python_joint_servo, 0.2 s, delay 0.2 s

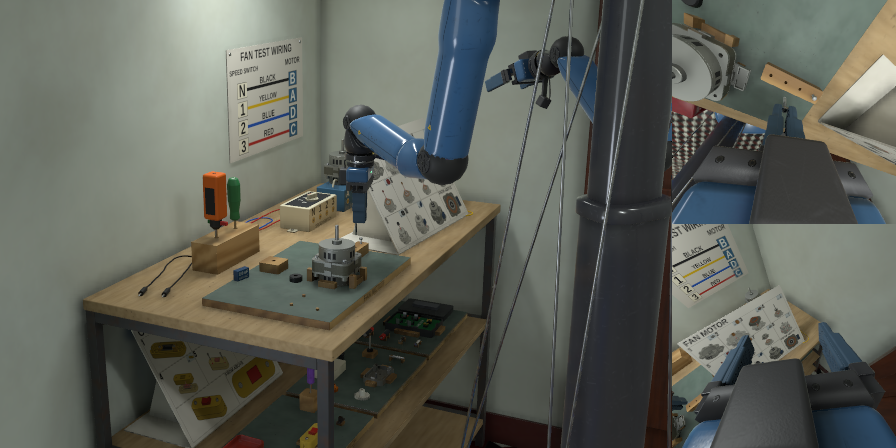R joints -1 -14 144 -1 -65 1, 496 -215 403, 91 0 -42, -1 -100 0, 94. L joints 0 6 96 0 -101 50, 474 217 127, 0 0 -100, 77 -63 0, 8. Torso joints 817. Base. Camera -1265 1230 713, 84 -46 -29, -48 -88 0
right.servo_j([-0.010, -0.250, 2.521, -0.014, -1.132, 0.014])
right.gripper.move(0.094)
left.servo_j([0.005, 0.102, 1.667, 0.002, -1.764, 0.881])
left.gripper.move(0.008)
torso.move(0.817)
base.move(0.000, 0.000, 0.000)

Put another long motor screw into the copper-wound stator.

left.servo_j([0.097, -0.045, 1.841, 0.001, -1.795, 1.095])
left.gripper.move(0.000)
